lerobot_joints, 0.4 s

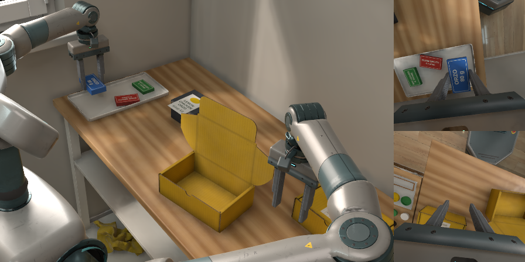R joints 115 47 -103 103 -73 92 -127, 588 -277 161, 1 0 -100, -1 100 0, 64. L joints 106 54 -107 55 -80 92 -104, 677 606 92, 0 0 -100, -97 23 0, 55. Torso joints 537. Base. Camera -234 -704 1034, 60 54 -59, 68 -73 3
{"right_j1.pos": 115.2, "right_j2.pos": 47.0, "right_j3.pos": -102.8, "right_j4.pos": 102.7, "right_j5.pos": -72.8, "right_j6.pos": 91.9, "right_j7.pos": -126.8, "right_grip.pos": 50, "left_j1.pos": 105.8, "left_j2.pos": 54.5, "left_j3.pos": -107.1, "left_j4.pos": 55.0, "left_j5.pos": -80.1, "left_j6.pos": 91.8, "left_j7.pos": -104.2, "left_grip.pos": 43, "t1.pos": 537.1, "forward.pos": 0.0, "left.pos": 0.0, "turn_left.pos": 0.0}

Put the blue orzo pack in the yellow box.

{"right_j1.pos": 115.1, "right_j2.pos": 47.0, "right_j3.pos": -102.8, "right_j4.pos": 102.6, "right_j5.pos": -72.8, "right_j6.pos": 91.9, "right_j7.pos": -126.8, "right_grip.pos": 50, "left_j1.pos": 109.2, "left_j2.pos": 57.6, "left_j3.pos": -105.5, "left_j4.pos": 74.7, "left_j5.pos": -80.5, "left_j6.pos": 93.3, "left_j7.pos": -100.5, "left_grip.pos": 40, "t1.pos": 537.1, "forward.pos": 0.0, "left.pos": 0.1, "turn_left.pos": 0.0}
